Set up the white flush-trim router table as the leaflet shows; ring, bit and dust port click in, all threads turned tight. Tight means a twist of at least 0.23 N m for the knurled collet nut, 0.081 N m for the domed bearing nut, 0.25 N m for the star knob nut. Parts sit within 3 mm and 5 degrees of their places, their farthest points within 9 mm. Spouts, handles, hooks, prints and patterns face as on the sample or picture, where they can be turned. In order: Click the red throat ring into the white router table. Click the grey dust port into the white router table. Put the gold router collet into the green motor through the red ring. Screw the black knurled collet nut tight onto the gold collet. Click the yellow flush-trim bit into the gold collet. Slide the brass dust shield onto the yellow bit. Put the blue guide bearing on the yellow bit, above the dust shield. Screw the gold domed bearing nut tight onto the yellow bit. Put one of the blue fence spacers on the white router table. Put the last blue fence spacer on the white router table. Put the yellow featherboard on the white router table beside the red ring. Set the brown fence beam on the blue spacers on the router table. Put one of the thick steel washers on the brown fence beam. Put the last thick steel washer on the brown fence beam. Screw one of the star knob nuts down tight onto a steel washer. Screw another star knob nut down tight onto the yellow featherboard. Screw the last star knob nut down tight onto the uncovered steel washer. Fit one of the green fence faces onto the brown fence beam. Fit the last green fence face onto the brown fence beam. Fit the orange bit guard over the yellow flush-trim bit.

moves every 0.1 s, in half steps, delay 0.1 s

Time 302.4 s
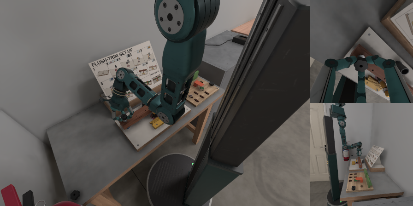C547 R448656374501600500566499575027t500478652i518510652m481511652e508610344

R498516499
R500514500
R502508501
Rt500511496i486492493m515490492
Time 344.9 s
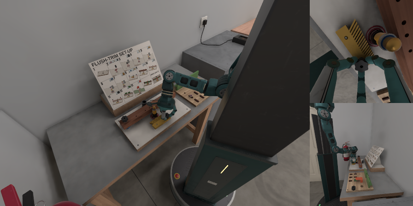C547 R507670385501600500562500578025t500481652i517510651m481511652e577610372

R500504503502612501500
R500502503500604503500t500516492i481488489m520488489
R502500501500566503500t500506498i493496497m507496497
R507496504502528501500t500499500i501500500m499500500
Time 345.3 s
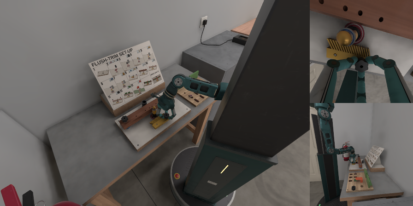C547 R507669385500600499597500522026t500480652i518510651m481511652e586611367

R512498517t500499500
R517498532t500499499i501501500m499501500
R528500539t500500499i503501500m499501500
R540500536t500498498i506503500m498501499
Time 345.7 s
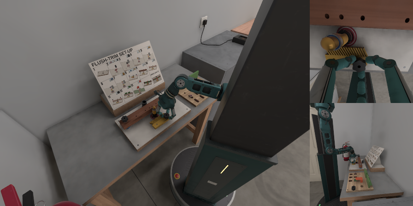C547 R508669388500600500598500519033t500474654i519511651m477513653e588611367

R548502517t500495498i508505500m494503499
R548500498t500495498i507504501m495503500
R539500481t500496499
R530500467
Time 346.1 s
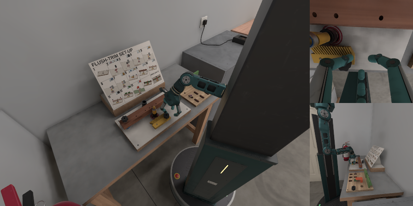C547 R518669392499600501598500519047t500468651i527515652m473516652e594610363

R514502455
R497502451t500495502
R477502458t500492503
R463502472t500491503
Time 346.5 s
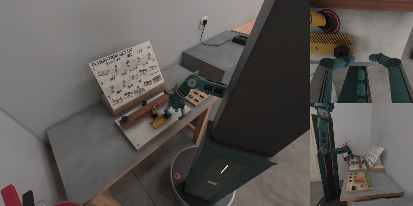C547 R519669383500600500598500519045t500471650i527516652m472516652e598610363

R455502492t500491503
R455500507
R462500521
R473500532t500497501
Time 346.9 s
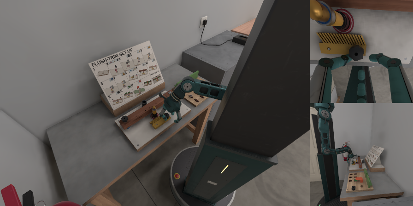C547 R512669382500600500598500520050t500464653i527516652m472516652e591611365

R488500537t500503500
R502500538t500505499
R517498532
R529500524
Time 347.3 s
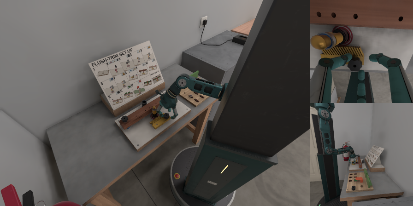C547 R511669390500600500598500519049t500466653i527516652m472516652e589611366

R538500511
R539500496t500503499
R537502481t500504499
R528502466
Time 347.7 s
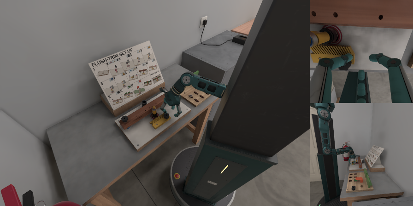C547 R517669392499600501598500519048t500467652i527516652m472516652e594610363

R514500455t500501500
R497500453t500497501
R478502461t500495502
R465502474t500494502
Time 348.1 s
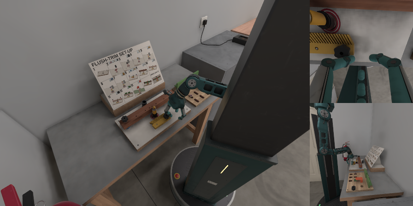C547 R519669383500600500598500519044t500473651i527516652m472516652e598610363

R456502490t500493502
R454500506t500492502
R459500521t500492502
R468498536t500493502
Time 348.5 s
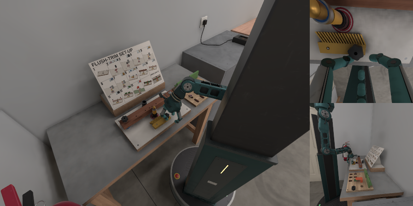C547 R512669381500600500598500520048t500467653i527516652m472516652e591611365

R486500543
R501502543
R518500535t500502499
R531500523t500504499
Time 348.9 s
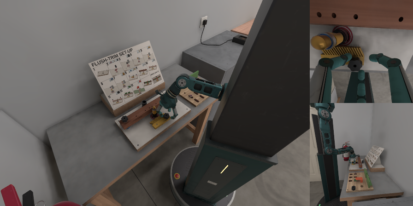C547 R511670391500600500598500519050t500464654i527516652m472516652e589611366

R538500508t500504499
R538500495t500504499
R534500481t500505499
R528502466
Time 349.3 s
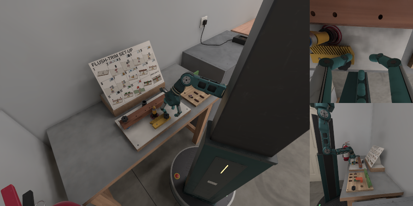C547 R517669392499600501598500519048t500466653i527516652m472516652e594610363

R515502453
R498502452
R479500459t500495501
R465502474t500494501
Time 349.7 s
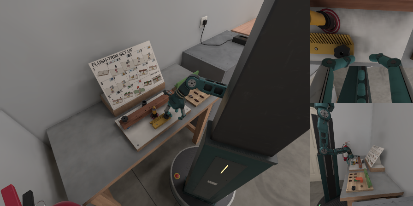C547 R520669384500600500598500519044t500473651i527516652m472516652e598610363

R456502490t500493501
R455500504t500492502
R459498521t500492502
R464498535502498501500t500492502
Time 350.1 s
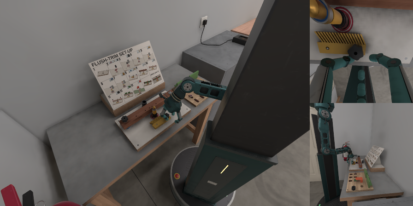C547 R513670381500600500598500520047t500468652i527516652m472516652e592611365

R471502525500486500500
R475502508500468500500t500499500
R486502499500438500500t500503500
R495500496500414500500t500504499
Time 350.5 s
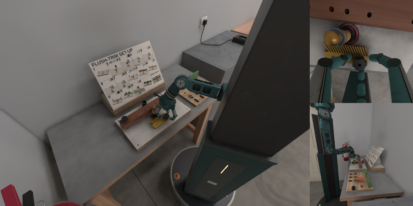C547 R507670385500600500590500543050t500464653i527516652m472516652e584611368

R498498499499402502500
R499498502499398502500t500503500i498499500m502499500
R499500502500398500500t500504500i496498500m504498500
R499500502500406500500t500504500m504498500
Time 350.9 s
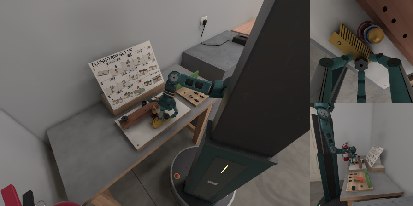C547 R507670385500600500547500588046t500468652i527515652m473516652e574609373

R498500499498440499500t500505500i496498500m504498500
R500498500498476499500t500505500i496498500m504498500
Rt500505500i496498500m504498500
Rt500505500i496498500m505497500
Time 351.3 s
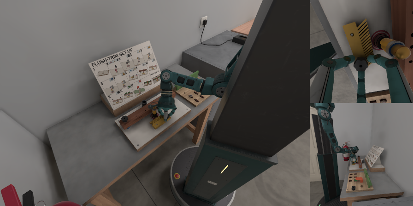C547 R507670385500600499512501599034t500474653i521512652m478513653e569608375

R500500500t500499500i496498500m501500500
Rt500505498i495497498m506497497
Rt500514494i484491492m517490491
Rt500522490i476486485m526485484
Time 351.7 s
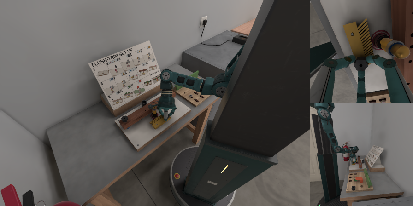C547 R507670385500600499512501599032t500475653i520511652m479512653e569608375

R500500500500508500500t500517492i481489489m521488488
R500500500500546500500
R502500501503588500500
R503500500503610500500t500516493
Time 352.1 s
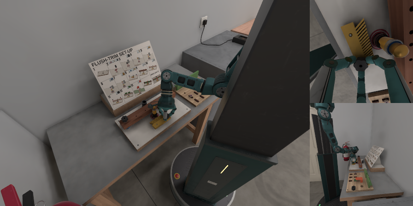C547 R507670385500600499534500594029t500476652i518511651m480512652e574609373

R501500498500614500500t500518492i481489489m522487488
R501500498499614502500t500520491i478487487m524485486
R501500498502606501500t500522489i475486484m527484483
R498498499502568501500t500523489i474485483m528483482
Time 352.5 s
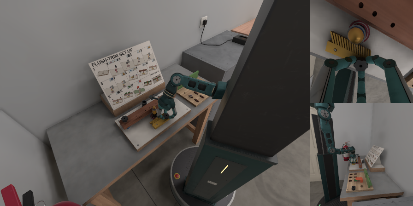C547 R507670385500600499592500540029t500477652i518511651m480512652e585611368

Rm528483482
Rm528483482
hold
R498498499500500500500t500517492i480488488m522487487
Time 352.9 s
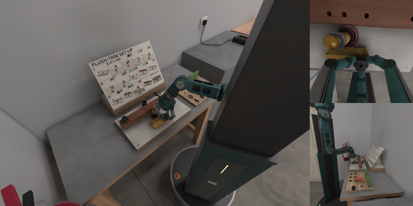C547 R507670385500600500598500520028t500477652i518510651m480512652e587611367

Rt500506498i493496497m508495497
Rt500499500i501500500m499500500
Rt500499500
R498500499501492498500t500498500i501501500m499501500
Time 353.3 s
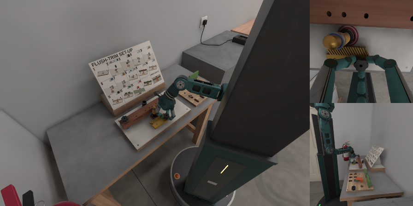C547 R507670385500600500598500520033t500475652i520512652m478513652e587611367

R498500499501456498500t500498500i501501500m499501500
R500500500500416500500t500495500i505503500m495503500
R500500500500394500500t500495500i507504500
R499500502500388500500t500502500i499499500m502499500
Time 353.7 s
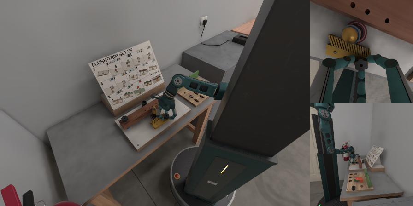C547 R507670385500600501570499572043t500470652i525515652m474515652e581610370

R499500502500386500500
R499500502497390500500i496498500
R500500500498428499500t500504500i496498500m504497500
R500498500498470499500t500505500i496498500m504497500
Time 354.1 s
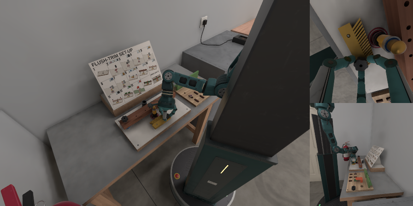C547 R507670385500600500515500599033t500475652i521512652m478512653e570608375

Rm504497500
Rt500499500i496498500m500500499
Rt500505498i495497498m506496497
Rt500514494i484491492m517490491
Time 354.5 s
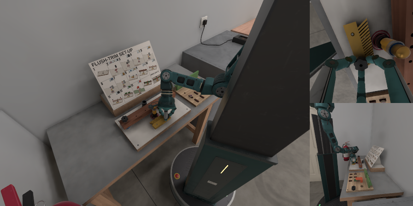C547 R507670385500600500512501599030t500476653i519511653m480512653e569608375

Rt500520491i478487487m524486487
R500500500
R500500500500504500500
R500500500500542500500
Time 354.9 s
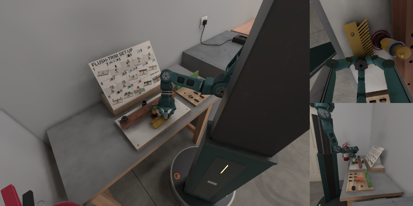C547 R507670385500600499516500599026t500478652i517510652m481511652e569608375

R500500500502584501500
R500500500502608501500t500519491i478487486m524486486
R500500500500614500500
R500500500500616500500t500521489i475485483m526484483
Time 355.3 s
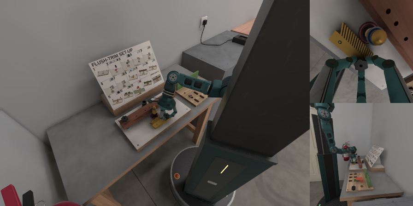C547 R507670385500600500574500567026t500478652i517510652m481511652e580610370

R500500500500610500500t500524488i473484481m529483481
R498498499500572503500t500525487i471483480m530482480
R498498499500530503500
Rt500523488i473484481m528483481
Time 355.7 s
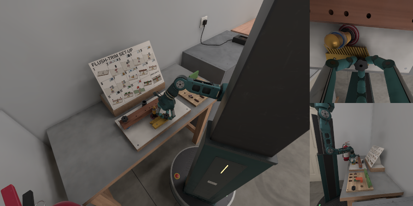C547 R507670385499600500598501520025t500479652i517510652m481511652e587611367

Rm529483481
Rt500517492i480488488m522487488
Rt500507497i492495496m509495496
Rt500499500i500500501m500500501
Rt500499500i501500500m499500500
R498500499500496500500t500499500i501501500m499501500
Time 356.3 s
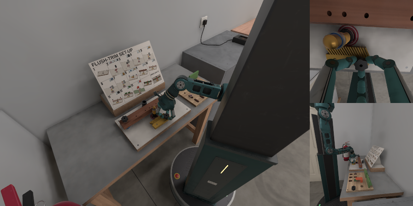C547 R507670385499600500598501520029t500477652i519511653m480512653e587611367

R500502500501460498500t500498500i501501499m499501499
R500502500501420498500t500495500i504503499m496502499
R499500502498394499500t500492500i508505500m493504500
R499500502498388499500t500502500i499500500m501499500
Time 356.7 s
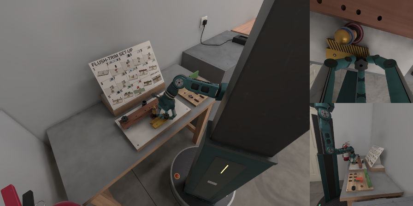C547 R507670385500600501584500554035t500473652i522512652m477513652e581610370

R499500502500386500500
R500500500500388500500t500505500i496498500
R500498500497422500500t500500501i496498500m504498500
Rt500499500i497498500m504498500
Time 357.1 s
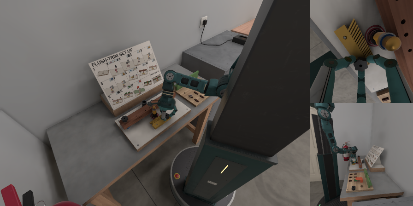C547 R507670385499600501519500598032t500475652i521512652m479512652e570608375

R500500500498494499500i496498500m504498500
Ri496498501m499500500
Rt500504499i496498499m505497498
Rt500514494i485491491m517490491
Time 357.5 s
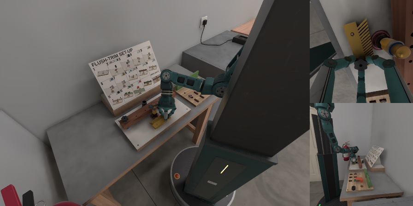C547 R507670385500600499513501599029t500475652i518510653m480512653e569608375

Rt500523489i474485482m528484482
hold
Ri475485483m527484482
Rt500520490i474485482m528484482
Rt500521490
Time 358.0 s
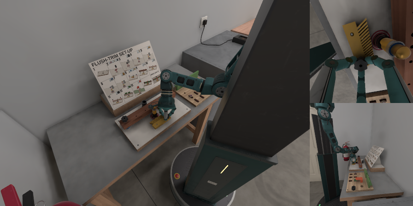C547 R507670385500600499513501599025t500478651i516509652m482511652e569608375

R500498500500502500500t500521489i473485481m529484481
R500498500500536500500t500522489m529483480
R500498500503580500500i472484480
R501498498503608500500t500523488m530483479
R501498498502614501500
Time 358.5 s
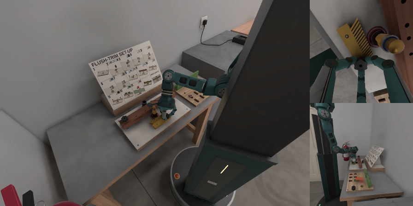C547 R507670385501600500557499582025t500479651i516509652m482511652e576610372

R500498500499614502500
R498498499500612500500
R498498499502578501500
R497498497500534503500
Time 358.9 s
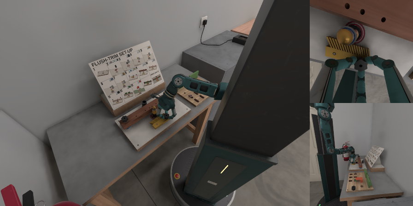C547 R507670385501600500596499527025t500479651i516510652m482511652e586611367

hold
hold
Rt500519491i475486484m527485483
Rt500508497i489494495m512493495
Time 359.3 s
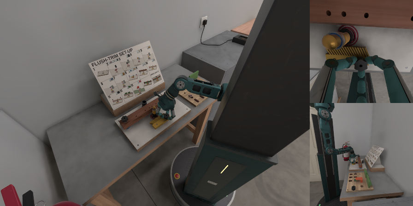C547 R507670385500600500598500520025t500479651i517510652m482511652e587611367

R498498499t500499500i500500501m500500501
R498498499500494500500t500499500i501500500m499500500
R498500499501458498500t500499499i501501499m499501499
R497502500501416498500t500498500i501501499m499501499
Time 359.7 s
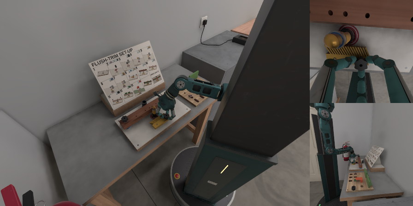C547 R507670385500600501592500539030t500476651i519511652m479512652e586611367

R497500500500392500500t500496500i503502499m496502499
R499500502498386499500t500500501i497498499m503498499
R499500502498386499500t500512496i483490492m517490492
R500500500498390499500t500521490i473484484m528484484
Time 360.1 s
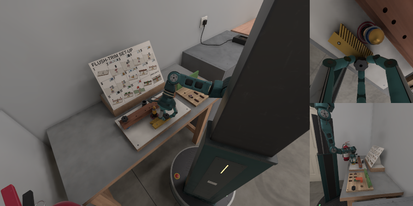C547 R507670385500600501536499593026t500477651i517510651m481511651e575609373

R500498500497426500500t500523488i471483480m530483480
R500498500498468499500i472484481m528484481
hold
hold
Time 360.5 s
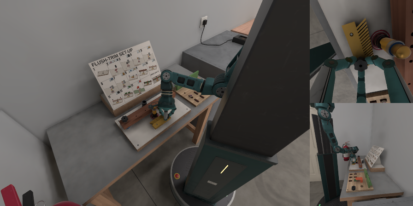C547 R507670385500600500513500599025t500478651i516510651m482511651e569608375

hold
hold
R501496498
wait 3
R501496498500498500500
hold
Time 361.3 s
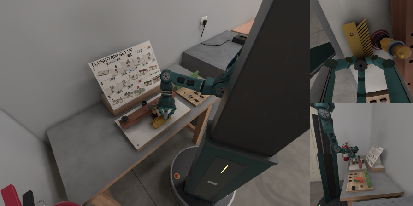C547 R507670385500600500513500599025t500478651i517510651m482511651e569608375

R500496500500506500500
R500496500500544500500
R500496500500588500500
R501496498500610500500
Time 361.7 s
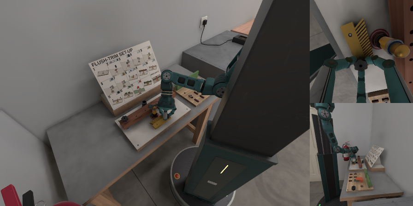C547 R507670385501600500543499590025t500478651i517510651m482511651e574609373

R501496498499614502500
R501496498502614501500
R498496499502608501500
R498496499500570503500
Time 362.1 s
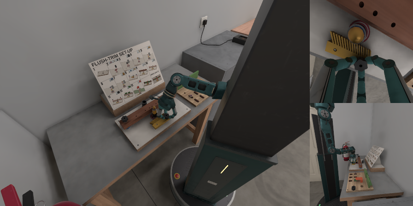C547 R507670385501600500595499532025t500478651i517510651m482511651e585611368

R498496499500528503500
hold
hold
Rt500516493i478488487m522487487
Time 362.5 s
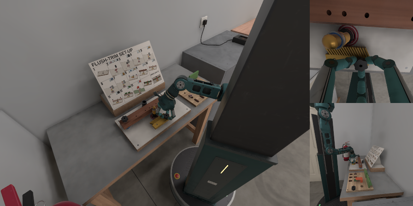C547 R507670385500600500598500521025t500478651i517510651m482511651e587611367

R498496499500502500500t500505498i492495497m508495497
Rt500499500i501500500m499500500
R498496499500496500500t500499500
R498498499500468500500t500499499i501501499m499501499
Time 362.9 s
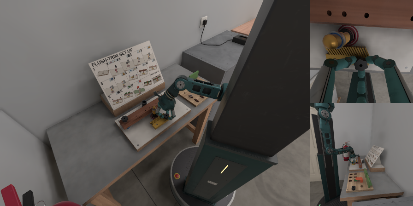C547 R507670385500600500598501521030t500476651i519511652m480512652e587611367

R500500500501438498500t500501500i496498499m504498499
R500500500500422500500t500511496i483490492m516491493
R499500502500424500500t500520491i473484483m526485484
R497500500500450500500t500522489i470483480m529483481
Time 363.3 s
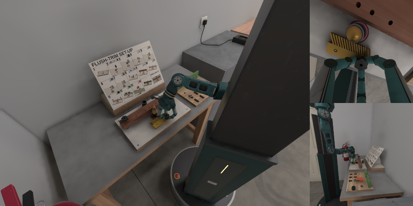C547 R507670385500600500576500565026t500478651i518510651m482511651e581610370

R497498500500478500500m528484481
hold
hold
hold
hold
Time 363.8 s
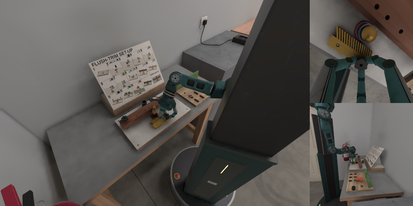C547 R507670385500600500570500571025t500479651i517510651m482510651e580610370

hold
R497498500500504500500
R499500502500532500500
R499500502500562500500
R500498500501580498500
R497498500500578500500
